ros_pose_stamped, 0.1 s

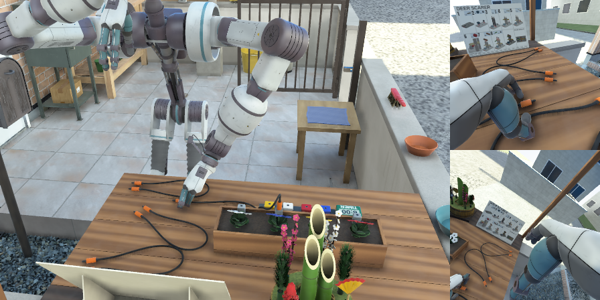R 598 69 566, 1 0 -100, 100 0 1, 119, tips 21 -14 152, 30 130 154, 6 130 155. L 525 195 3, 0 -45 -89, -100 -2 1, 26, tips 25 -27 133, 25 -91 135, 9 -55 92. Camera 1709 598 926, -85 -17 -50, -19 98 -2
right_pose: {position: {x: 0.5976, y: 0.0688, z: 0.5660}, orientation: {x: 0.707, y: 0.708, z: 0.001, w: 0.003}}
right_gripper: {position: 0.1190}
right_thumb: {thumb_x: 0.0213, thumb_y: -0.0136, thumb_z: 0.1519}
right_index: {index_x: 0.0300, index_y: 0.1296, index_z: 0.1536}
right_middle: {middle_x: 0.0057, middle_y: 0.1303, middle_z: 0.1545}
left_pose: {position: {x: 0.5249, y: 0.1948, z: 0.0028}, orientation: {x: 0.696, y: -0.679, z: 0.163, w: 0.165}}
left_gripper: {position: 0.0256}
left_thumb: {thumb_x: 0.0245, thumb_y: -0.0267, thumb_z: 0.1330}
left_index: {index_x: 0.0247, index_y: -0.0909, index_z: 0.1351}
left_middle: {middle_x: 0.0089, middle_y: -0.0545, middle_z: 0.0924}

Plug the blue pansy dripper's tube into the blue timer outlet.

right_pose: {position: {x: 0.5976, y: 0.0691, z: 0.5661}, orientation: {x: 0.707, y: 0.708, z: 0.001, w: 0.003}}
left_pose: {position: {x: 0.5207, y: 0.1939, z: -0.0002}, orientation: {x: 0.696, y: -0.679, z: 0.164, w: 0.164}}
left_gripper: {position: 0.0325}
left_thumb: {thumb_x: 0.0225, thumb_y: -0.0204, thumb_z: 0.1354}
left_index: {index_x: 0.0246, index_y: -0.0916, index_z: 0.1350}
left_middle: {middle_x: 0.0089, middle_y: -0.0546, middle_z: 0.0926}
